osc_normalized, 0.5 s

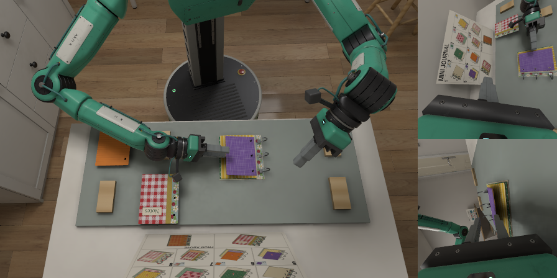R 577 -123 63, 28 92 -29, -9 -27 -96, 32. L 727 12 287, 28 -64 -71, -73 34 -59, 0. Base. Camera 883 -230 953, -38 8 -92, 29 96 -4

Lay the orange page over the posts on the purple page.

[-0.229, -0.538, 0.049, 0.012, -0.004, -0.002, 0.37, -0.002, -0.003, 0.002, 0.000, 0.000, 0.000, 1.00, 0.000, 0.000, 0.000]
